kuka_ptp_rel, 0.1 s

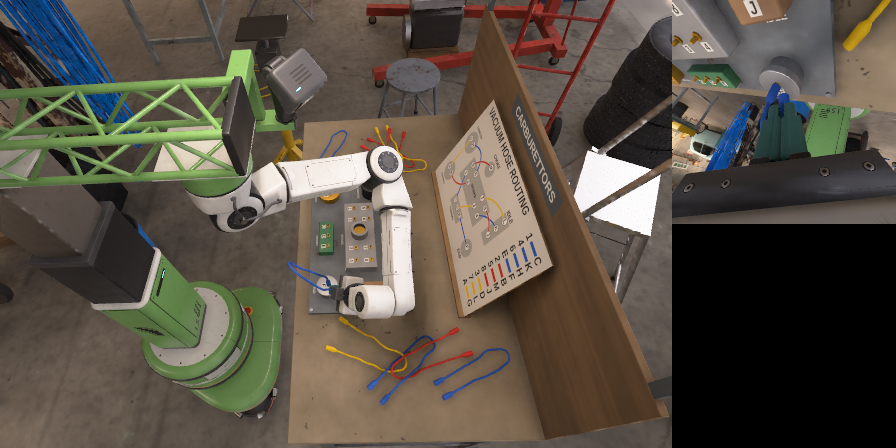R joints -30 77 120 114 -92 -99 94, 525 -54 111, -44 47 -76, -16 -88 -45, 4. Torso joints 484. Base. Camera 592 -493 1125, -5 55 -84, 100 0 -7

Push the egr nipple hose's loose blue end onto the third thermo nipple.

PTP_REL {A1 -4.98, A2 1.72, A3 -2.00, A4 3.28, A5 -1.19, A6 0.57, A7 0.78}
GRIP(0.0)
